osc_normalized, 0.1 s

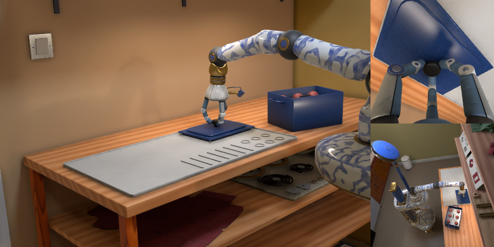R 732 -12 50, 9 -1 -100, -16 99 -2, 32, tips 0 -25 147, 21 12 147, -19 11 147. Base. Camera -547 1294 505, 72 -65 -25, -67 -74 -4

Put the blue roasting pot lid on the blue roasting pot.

[0.000, 0.000, 0.014, 0.000, 0.000, 0.000, 0.79, 0.000, 0.000, 0.000, 0.000, 0.000, 0.000, 0.000, 0.000, 0.000, 0.000, 0.000, 0.000]
